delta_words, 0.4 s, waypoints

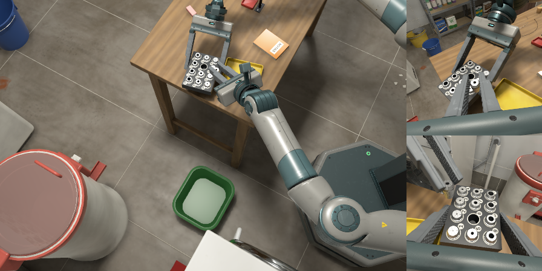R -29 1077 597, -23 61 -75, -96 0 29, 100. L 15 1011 562, -43 54 72, 86 0 51, 20. Camera 1136, -2 95 32, 100 3 0

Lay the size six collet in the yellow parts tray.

R left 60 away 80 cw 10 close 11 L right 80 down 20 away 40 tipaway 0 close 20
